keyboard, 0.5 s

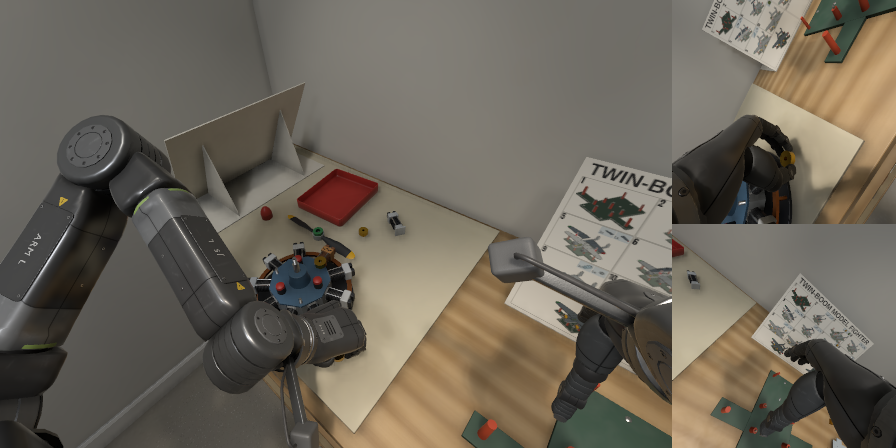R 222 325 130, 0 100 0, 67 0 74, 96, tips 15 -12 123, 21 106 124, 4 106 125, -13 107 122, -28 104 102. L -36 494 220, -11 97 22, -90 0 -44, 17, tips 15 -30 124, 24 -62 125, 6 -63 125, -10 -43 56, -22 -41 51. Base. Camera 1398, -5 68 73, 100 8 0

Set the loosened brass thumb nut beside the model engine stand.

L> d3 f30 s4 e1 x15 thumb 0 4 1 index 0 -2 1 middle -1 -1 1
